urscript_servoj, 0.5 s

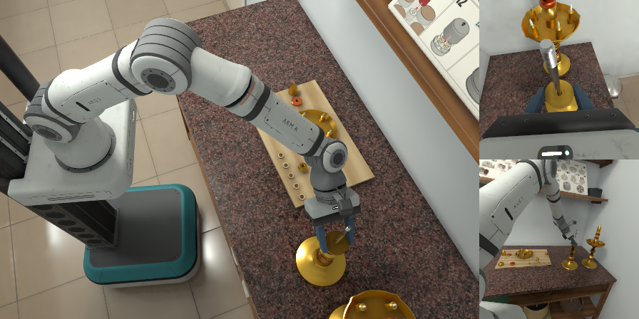R joints 17 46 86 -61 42 -74, 679 -321 214, 14 -65 -75, -98 -22 0, 55. Torso joints 605. Base. Camera 456 -515 1060, 2 45 -89, 100 -8 -2
servoj([0.2911, 0.8088, 1.5080, -1.0568, 0.7342, -1.2932])
rq_move(126)
set_torso([0.605])
set_base([0.000, 0.000, 0.0000])

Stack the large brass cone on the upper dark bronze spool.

servoj([0.2909, 0.8089, 1.5155, -1.0658, 0.7304, -1.2821])
rq_move(153)
